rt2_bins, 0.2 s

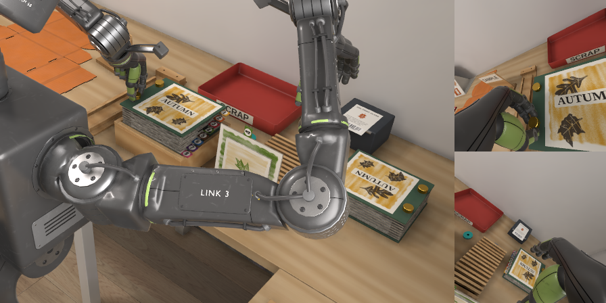R 447 -355 1105, 0 1 -100, 100 -1 0, 96, tips 15 -12 123, 21 106 124, 4 106 125, -13 107 122, -28 104 102. L 422 78 914, 0 -1 -100, -89 -45 0, 13, tips 14 -33 124, 23 -62 125, 5 -59 125, -10 -42 56, -22 -42 51. Base. Camera -381 -715 1632, 66 43 -62, 59 -80 7

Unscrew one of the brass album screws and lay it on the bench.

0 128 128 128 128 128 128 0 128 128 128 128 128 128 128 128 128 128 128 128 128 128 128 128 128 128 129 128 206 254 128 128 128 128 128 128 128 128 128 128 128 128 128 128 128 128 128 128
